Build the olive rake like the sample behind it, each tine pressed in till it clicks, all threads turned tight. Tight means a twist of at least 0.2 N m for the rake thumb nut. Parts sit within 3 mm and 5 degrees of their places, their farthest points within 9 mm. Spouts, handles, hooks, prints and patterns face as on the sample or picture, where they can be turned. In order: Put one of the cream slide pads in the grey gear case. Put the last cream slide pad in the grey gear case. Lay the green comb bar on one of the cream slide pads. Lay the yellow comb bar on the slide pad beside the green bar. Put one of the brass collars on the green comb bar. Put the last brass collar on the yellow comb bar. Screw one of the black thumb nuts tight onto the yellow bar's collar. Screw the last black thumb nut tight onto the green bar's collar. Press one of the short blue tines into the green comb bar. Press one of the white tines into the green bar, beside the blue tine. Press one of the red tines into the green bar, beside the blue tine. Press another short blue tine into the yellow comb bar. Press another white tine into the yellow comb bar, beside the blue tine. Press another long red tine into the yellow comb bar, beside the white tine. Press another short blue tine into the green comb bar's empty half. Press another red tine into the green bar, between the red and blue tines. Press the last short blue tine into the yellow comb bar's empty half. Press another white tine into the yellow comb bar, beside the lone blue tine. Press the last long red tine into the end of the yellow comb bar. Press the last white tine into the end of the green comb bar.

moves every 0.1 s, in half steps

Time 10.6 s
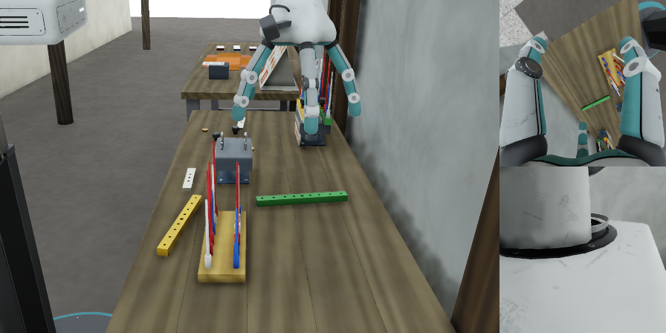C526 R517549401500600500482500598158t500410647i585472647m553573647r447573647l415472647e442426436

R498498500
Ri502499499l498499499
Ri510497495l490497495
Ri519494489l481494489
Ri518494489l482494489
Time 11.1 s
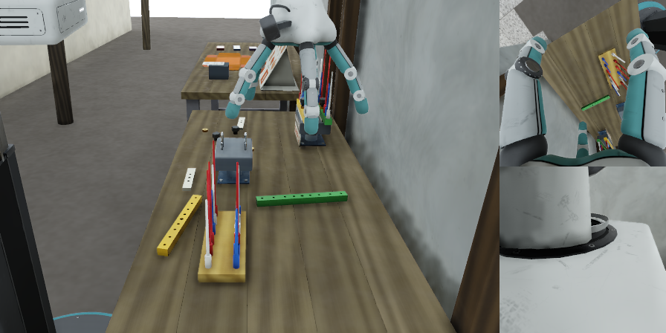C526 R517549401500600500482500598158t500410647i598468640m553573647r447573647l402468640e442426436

Ri516495489l484495489
Ri511496491l489496491
Ri507498494l493498494
hold
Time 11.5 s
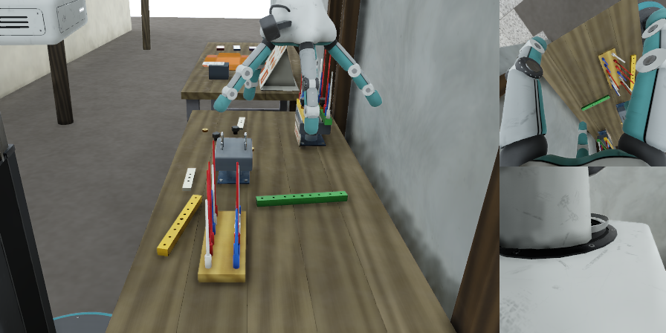C526 R517549401500600500482500598158t500410647i612464630m553573647r447573647l388464630e442426436

hold
B500503500
B499511500
B498522500
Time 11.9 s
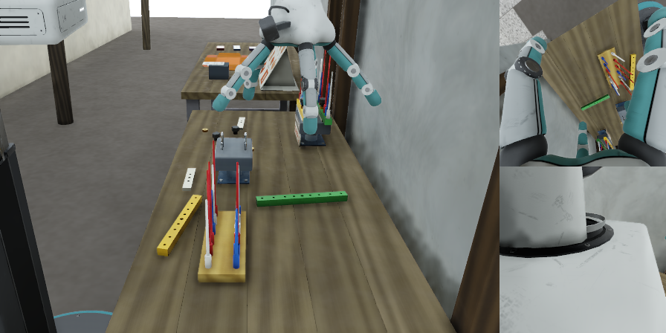C526 R516549403500600500482500598158t500410647i612464629m553573647r447573647l388464629e442426438

B498532500
B498542500
B497549500
B496555500
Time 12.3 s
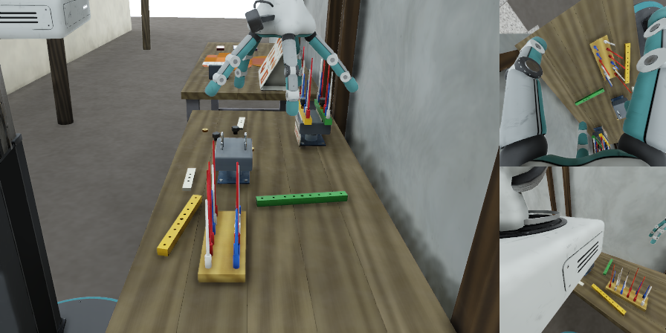C526 R512549423500600500482500598158t500410647i612464629m553573647r447573647l388464629e437426455

B496559500
B496561500
B496561500
B496559500
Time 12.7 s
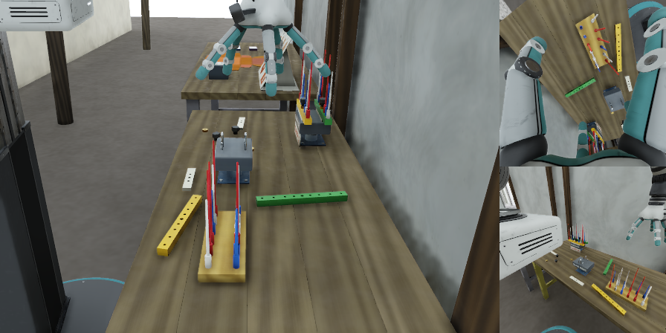C526 R505549449500600500482500598158t500410647i612464629m553573647r447573647l388464629e431426481

B496555500
B496549500
B497542500
B498533500
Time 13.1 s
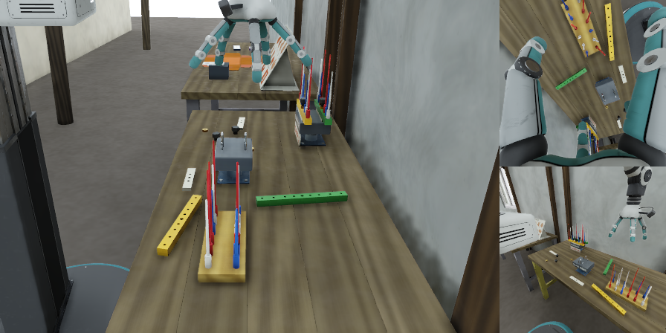C526 R499549470500600500482500598158t500410647i612464629m553573647r447573647l388464629e425426502

B499523500
B499513500
hold
hold
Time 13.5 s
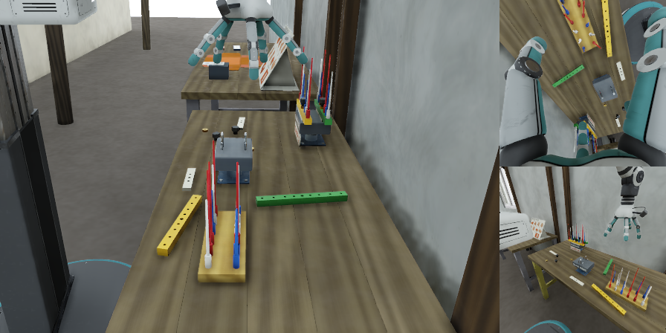C526 R498549474500600500482500598158t500410647i612464629m553573647r447573647l388464629e424426509

hold
hold
hold
hold
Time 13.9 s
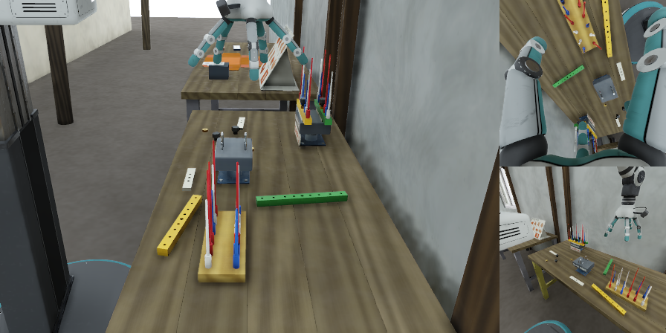C526 R498549474500600500482500598158t500410647i612464629m553573647r447573647l388464629e424426509

hold
hold
Re496506502
R498496500e492512503
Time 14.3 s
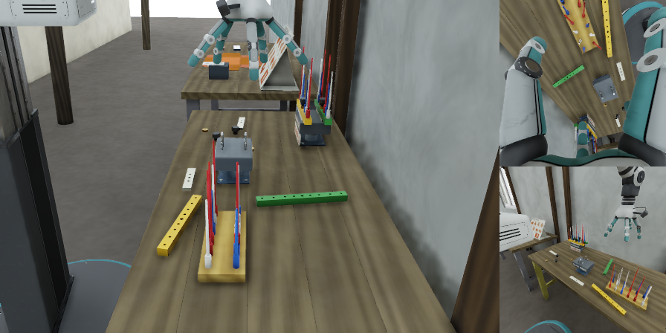C526 R498549474500600500482500598158t500410647i612464629m553573647r447573647l388464629e423427509

Re492514505
Re492514505
Re490516505
Re490520505
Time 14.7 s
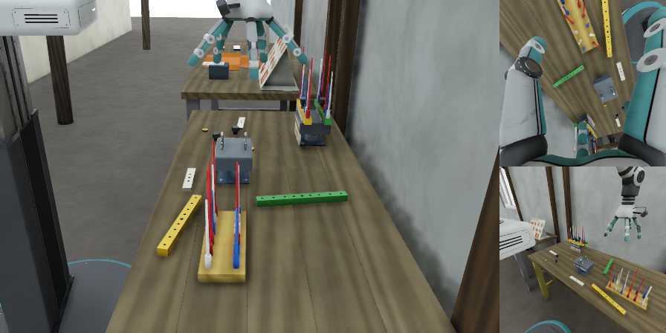C526 R498549474500600500482500598158t500410647i612464629m553573647r447573647l388464629e421430510

Re488522505
Re486524505
Re486526505
Re487528507
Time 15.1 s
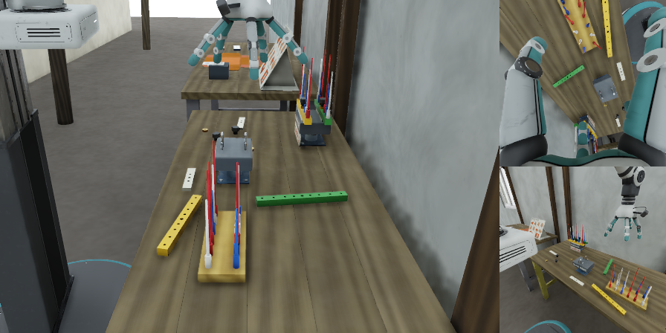C526 R498549474500600500482500598158t500410647i612464629m553573647r447573647l388464629e418435511

Re487530507
Re487530507
Re486530505
Re488530505
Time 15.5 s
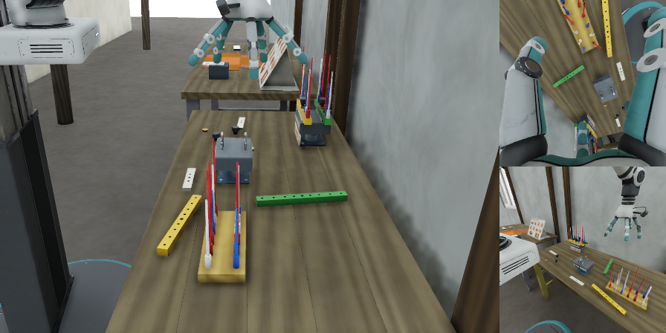C526 R498549474500600500482500598158t500410647i612464629m553573647r447573647l388464629e415441513

Re488530505
Re488530505
Re490532505
Re490532505
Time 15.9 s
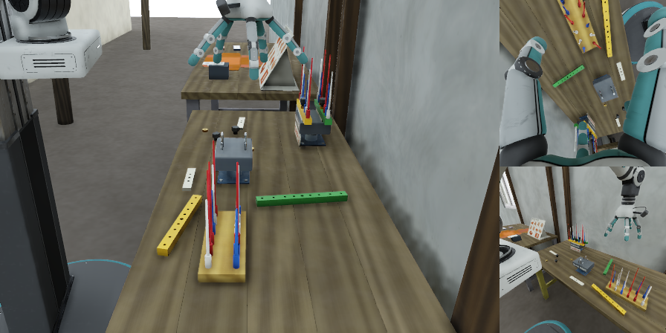C526 R498549474500600500482500598158t500410647i612464629m553573647r447573647l388464629e413448514

Re490532505
Re490532505
Re490534505
R498498500e490536505
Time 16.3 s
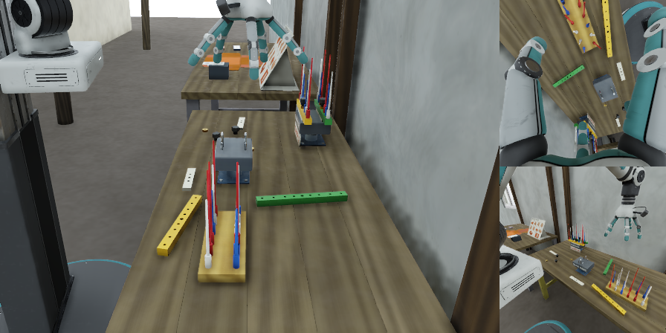C526 R498549474500600500482500598158t500410647i612464629m553573647r447573647l388464629e410455515

Re492534503
Re494526503
Re496520502
R498500500e498516500
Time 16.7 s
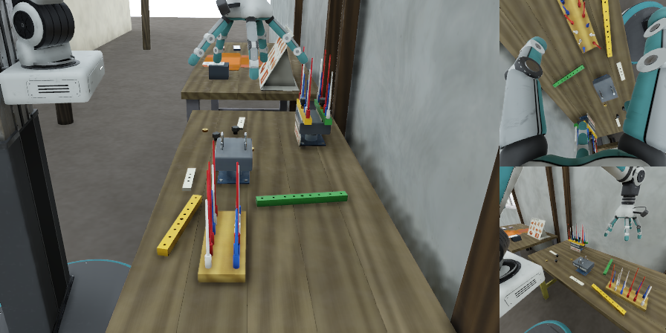C526 R498549474500600500482500598158t500410647i612464629m553573647r447573647l388464629e409461516

Re498514500
R498500500
hold
hold
hold
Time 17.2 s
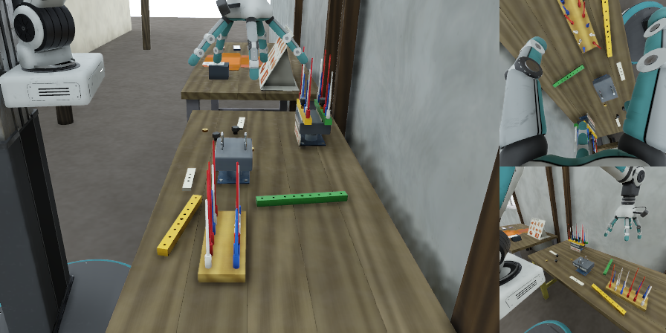C526 R498549474500600500482500598158t500410647i612464629m553573647r447573647l388464629e409463516

R498482500t500503500m498498500r502498500
R496466502t500506500m496495500r504495500
R496470517500496500500t500509500m495493500r505493500
R496488537500492500500t500510500m494492500r506492500
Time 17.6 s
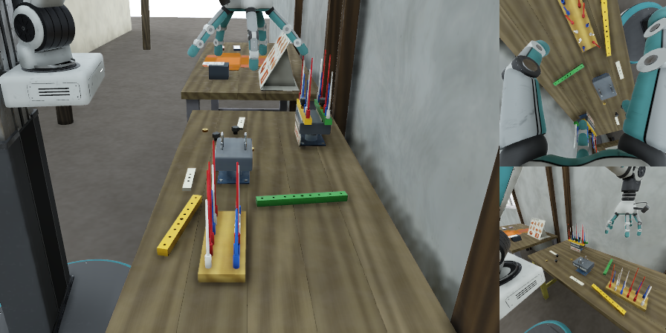C526 R498544475500600500481500598150t500416647i612464629m549567647r451567647l388464629e407462517

R496510563500488500500t500509500m494492500r506492500
R496526583500484500500t500507500m494491500r506491500
R495536593500480500500t500506500m494491500r506491500
R493540595500480500500t500505500m494491500r506491500
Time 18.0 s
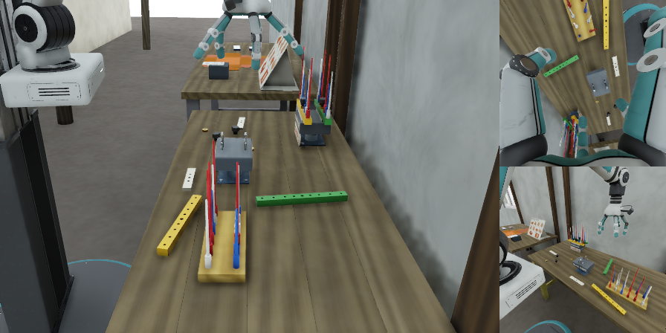C526 R498548489500600500472500596129t500426647i612464629m542558647r458558647l388464629e405459523

R493544593502480500500t500506500m494491500r506491500
R493544593502480500500t500507500m494491500r506491500
R493546593500480500500t500508500m493491500r507491500
R493546593500480500500t500508500m493491500r507491500
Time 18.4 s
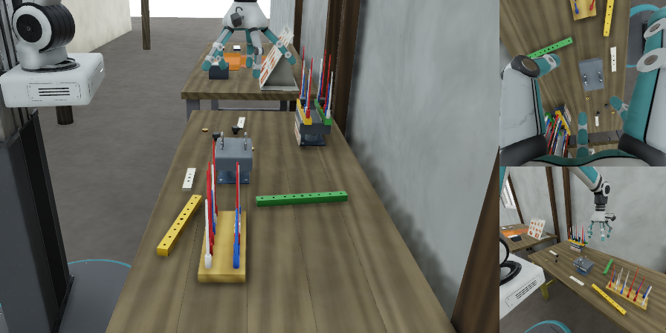C526 R497558510500600500457500590106t500434647i612464629m535547647r465547647l388464629e404458529

R495546593502480500500t500508500m493491500r507491500
R495546591502480498500t500508500m493491500r507491500
R495548591502480498500t500508500m493490500r507490500
R495546591502480500500t500509500m493490500r507490500
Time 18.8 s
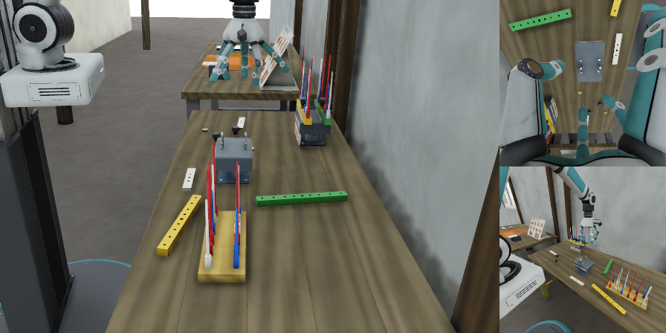C526 R496570533500600500442500581078t500446647i612464629m525535647r475535647l388464629e406459535

R495546591502480500500t500510500m493490500r507490500
R493546591500482500500t500511500m496495500r504495500
R493546591500482500500t500511499m497496499r503496499
R495546591502480500500t500511499
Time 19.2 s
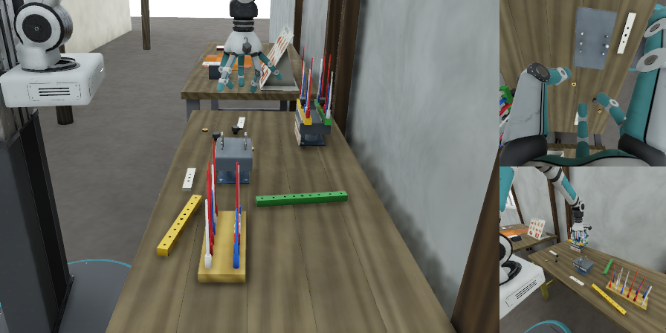C526 R495581554500600499431500572055t500459647i612464629m519527647r481527647l388464629e411462542

R495546591502480500500t500503499
R495546591502480500500t500503499i499500501m497495499r503495499l501500501
R495546591502480498500t500500501i501500500m500499500r500499500l499500500
R495546591502480498500t500503501
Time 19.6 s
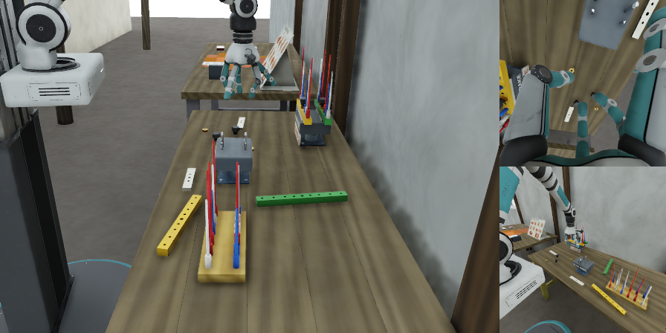C526 R494591575500600500420500560046t500464646i613463629m517523646r483523646l387463629e417467550

R495546591502480500500t500504501
R495546589502480500500t500503499m499499500r501499500
R495546589502480500500t500507497i498500501m496495498r504495498l502500501
R495546591502480500500t500501500i502499498m500501500r500501500l498499498
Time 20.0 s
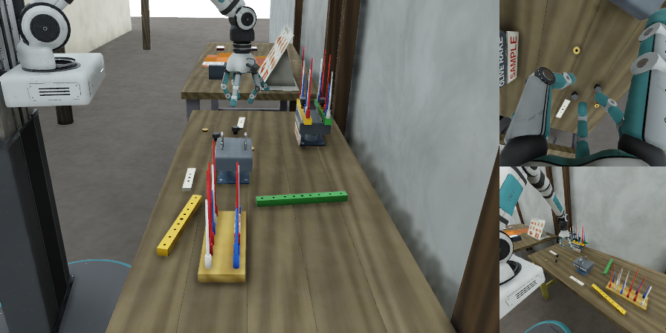C526 R493602595500600500412500547042t500469646i611464631m517523646r483523646l389464631e422474561

R495546591500480500500t500500501
R495546591500480498500
R495546589502480498500i501500498l499500498
R495546589502480500500
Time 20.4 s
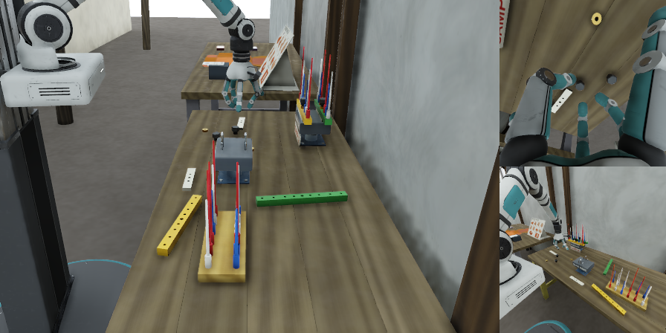C526 R493613616500600499406500533045t500469647i613463629m518525646r482525646l387463629e426485573

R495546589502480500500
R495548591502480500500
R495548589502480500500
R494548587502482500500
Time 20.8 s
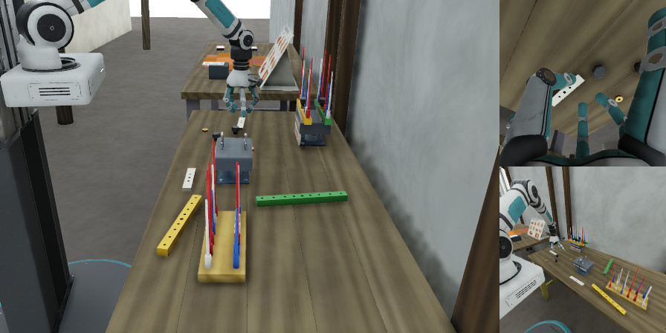C526 R492622634499600499402500520045t500469647i612464629m518525646r482525646l388464629e429499585

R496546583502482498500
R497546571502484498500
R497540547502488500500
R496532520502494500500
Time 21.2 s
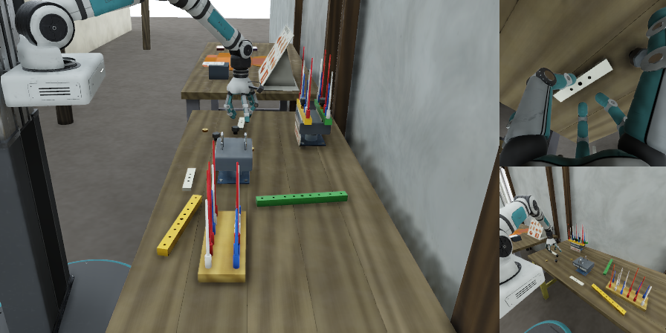C526 R491634652499600499400500506045t500469647i612464629m518525646r482525646l388464629e429515593

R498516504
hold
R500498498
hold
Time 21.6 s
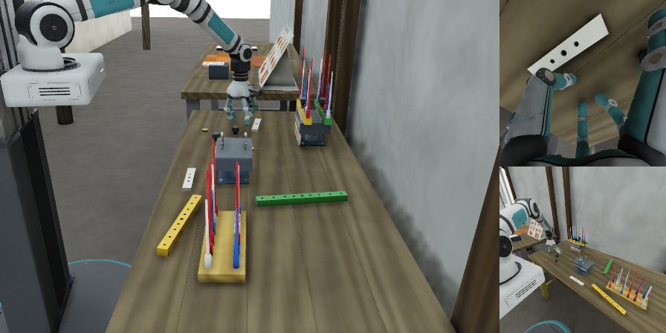C526 R491637653500600500400500505045t500469647i612464629m518525646r482525646l388464629e430517594

hold
R498478496
R498458496
R500450498
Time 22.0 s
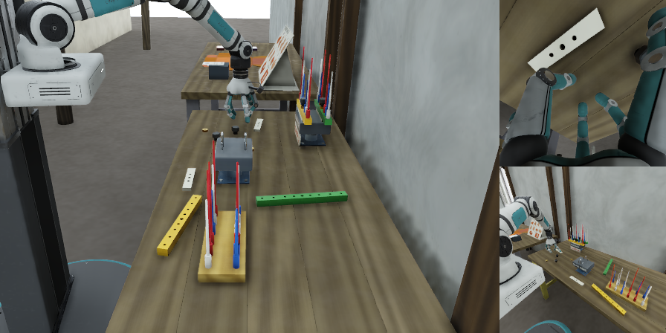C526 R491634653500600500400500506045t500469647i612464629m518525646r482525646l388464629e429513593

R498456498
R500470498
hold
hold
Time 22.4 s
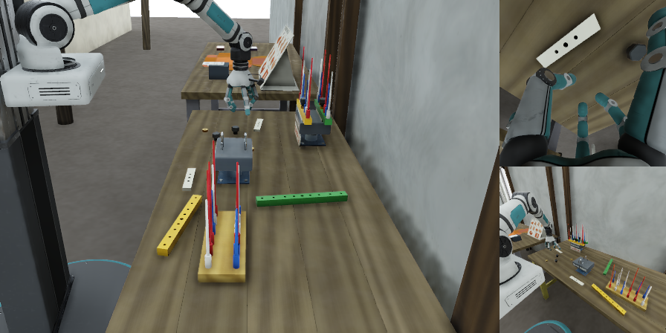C526 R491627653500600500400500506045t500469647i612464629m518525646r482525646l388464629e428510593

R498498498
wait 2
R498496496
hold
R498496496
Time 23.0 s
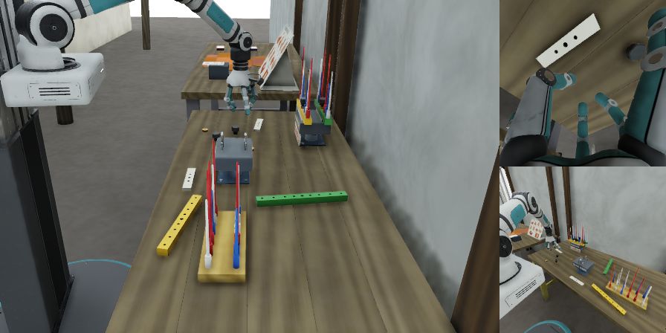C526 R491627652500600500400500506045t500469647i612464629m518525646r482525646l388464629e428509593

R498496496
hold
hold
B502503500
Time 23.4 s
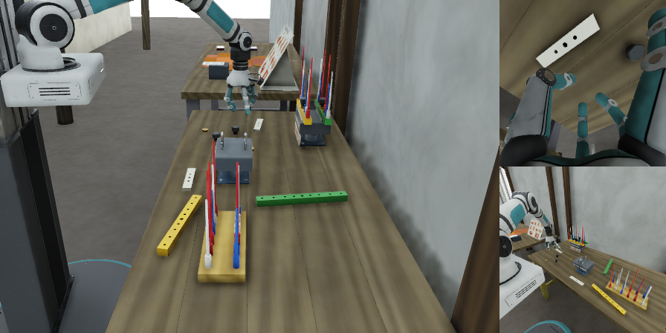C526 R491626652500600500400500506045t500469647i612464629m518525646r482525646l388464629e428509592

B506512500
B512523500
B514527500
B510520500
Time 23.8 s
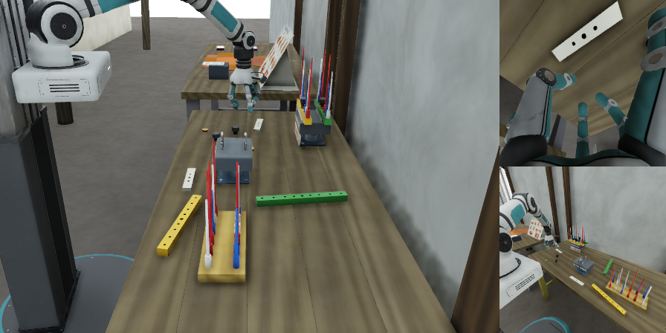C526 R494627661500600500400500506045t500469647i612464629m518525646r482525646l388464629e431510601

hold
hold
hold
hold
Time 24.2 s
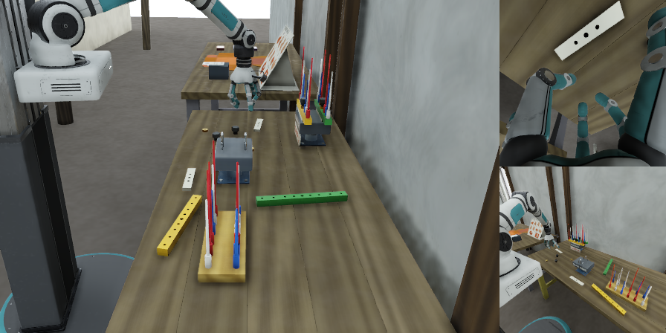C526 R494626662500600501400500506045t500469647i612464629m518525646r482525646l388464629e431508603

hold
hold
hold
hold
